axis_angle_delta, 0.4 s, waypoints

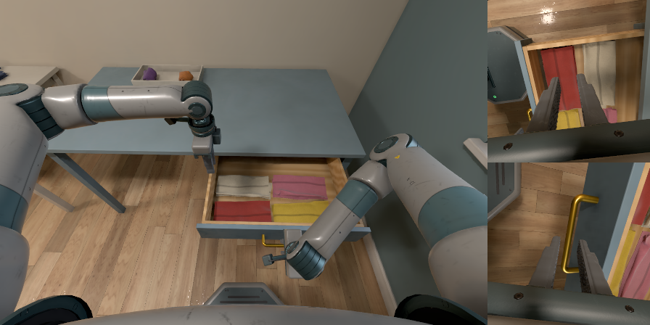R 326 -148 770, 35 0 -94, 94 0 35, 27. L 532 110 989, 0 0 -100, 100 0 0, 27. Base. Head 0 52. Camera 131 -1 1526, 61 0 -79, 0 -100 0

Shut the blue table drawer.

right position: 1.8 0.1 -4.8; rotation: -0.79 0.61 0.04 0.8
left position: 0.0 0.0 0.0
base: 0.0 0.0 0.0
